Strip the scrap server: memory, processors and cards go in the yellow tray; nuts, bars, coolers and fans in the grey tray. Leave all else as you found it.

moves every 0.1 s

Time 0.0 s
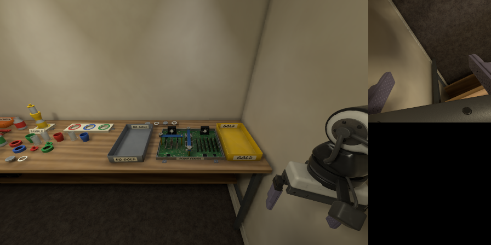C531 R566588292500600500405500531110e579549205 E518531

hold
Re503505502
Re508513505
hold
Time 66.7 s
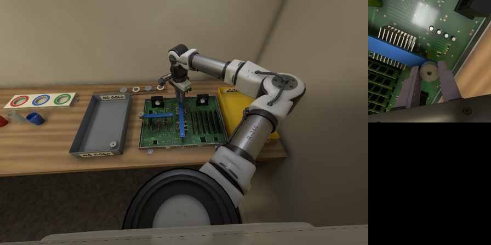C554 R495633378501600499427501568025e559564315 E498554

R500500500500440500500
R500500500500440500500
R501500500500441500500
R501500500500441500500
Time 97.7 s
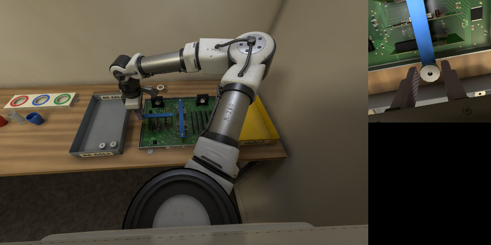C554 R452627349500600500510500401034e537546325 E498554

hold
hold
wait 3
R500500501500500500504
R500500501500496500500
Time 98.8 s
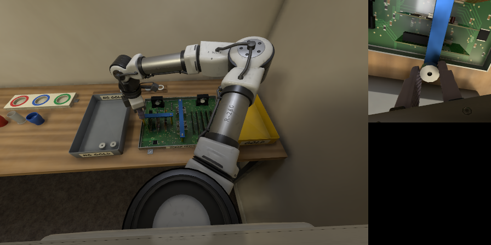C554 R452627349500600499557499418026e538549326 E498554

R500500501500440500500
R500500501500440500500
R500500501500440500500
R500500500500440501500
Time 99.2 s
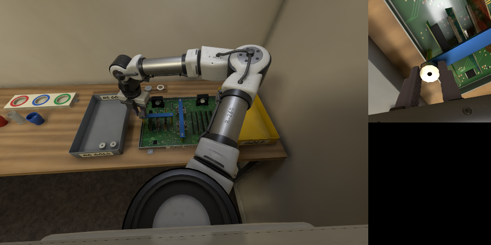C554 R452627349501600499599499486026e539554327 E498554

R500500500500440501500
R500500500500441501500
R500500501500441501500
R501500501500440501500
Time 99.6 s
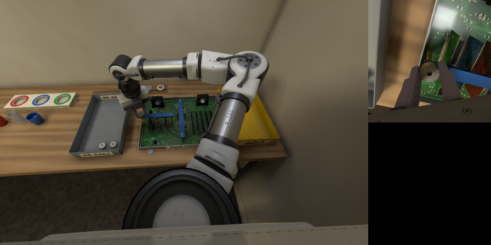C554 R452627349501600499578500563026e539558328 E498554

R501500501500440501500
R501500501500440501500
R501500501500440501500
R501500501500440500500
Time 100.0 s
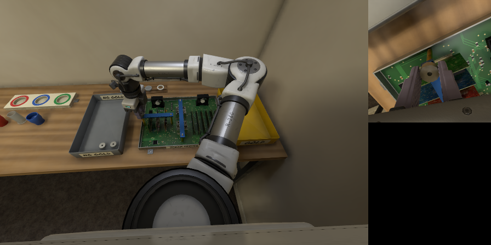C554 R452627349500600499506501600026e540561328 E498554

R501500501500441500500
R501500501500441500500
R501500501500440500500
R501500501500440500500
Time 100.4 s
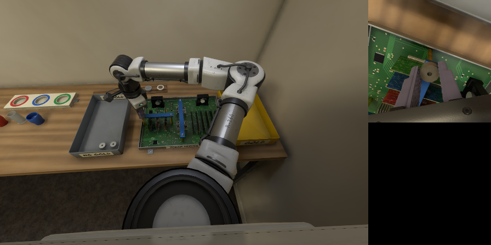C554 R452627349500600499431501572026e540564328 E498554

R501500501500440500500
R501500501500441500500
R501500501500441501500
R501500502500440501500
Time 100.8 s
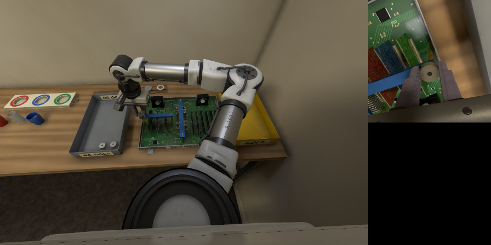C554 R452627348500600499400500498026e540566329 E498554

R501500502500440501500
R501500502500440501500
R501500501500441501500
R501500501501444501510
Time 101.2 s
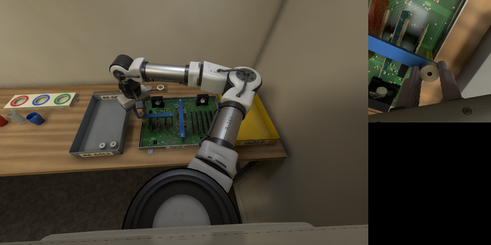C554 R452627349500600499434499425026e540569329 E498554

R500500501501463500508
hold
R500501501
hold
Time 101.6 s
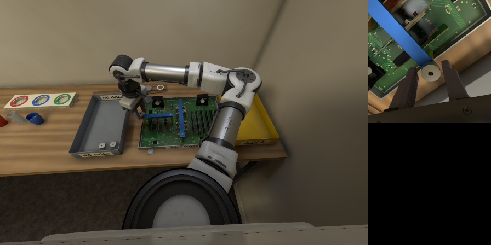C554 R452627349501600500461500408036e540569329 E498554

hold
hold
hold
hold
R500500499499522500500
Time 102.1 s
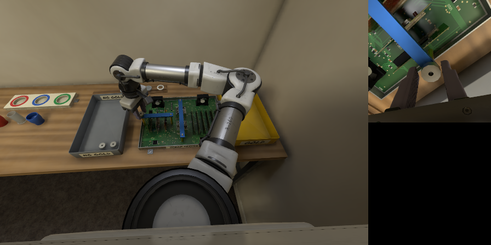C554 R452627349500600500460500408034e540569329 E498554

R500500499499545500500e500499500
R500499500500559500500
R500499500500560500500
R500500500500560500500
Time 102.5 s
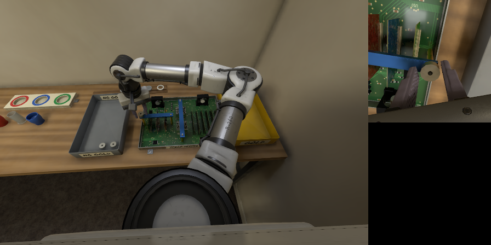C554 R452627349500600499407500464034e540568329 E498554

R500500500500559500500e499498500
R500500500500559500500
R500500500500559500500
R500500500500560500500
